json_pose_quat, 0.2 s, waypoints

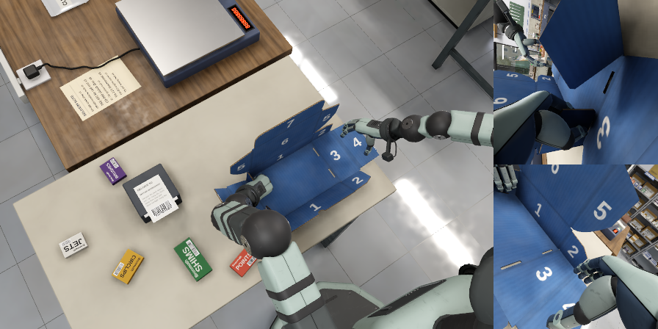R 533 -214 52, -4 19 -98, 94 34 2, 72, tips 13 -3 105, 18 82 105, 3 82 105, -10 82 102. L 548 107 19, 41 3 -91, -9 100 -1, 0, tips 10 -33 103, 18 -42 104, 4 -42 104, -10 -42 101. Base. Camera 211 340 1210, 32 -19 -93, -45 -89 3
{"right": {"position": [0.533, -0.214, 0.052], "rotation": [0.073, -0.572, -0.814, -0.066], "gripper": 0.072, "thumb": [0.013, -0.003, 0.105], "index": [0.018, 0.082, 0.105], "middle": [0.003, 0.082, 0.105], "ring": [-0.010, 0.082, 0.102]}, "left": {"position": [0.548, 0.107, 0.019], "rotation": [0.213, -0.045, 0.976, 0.003], "gripper": 0.000, "thumb": [0.010, -0.033, 0.103], "index": [0.018, -0.042, 0.104], "middle": [0.004, -0.042, 0.104], "ring": [-0.010, -0.042, 0.101]}, "base": [0.000, 0.000, 0.000]}

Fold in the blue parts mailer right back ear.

{"right": {"position": [0.558, -0.229, 0.042], "rotation": [0.083, -0.600, -0.793, -0.068], "index": [0.018, 0.082, 0.106]}, "left": {"position": [0.550, 0.110, 0.005], "rotation": [0.205, -0.046, 0.978, 0.006], "thumb": [0.018, -0.066, 0.083], "index": [0.016, -0.025, 0.094], "middle": [0.004, -0.032, 0.099], "ring": [-0.009, -0.038, 0.100]}}
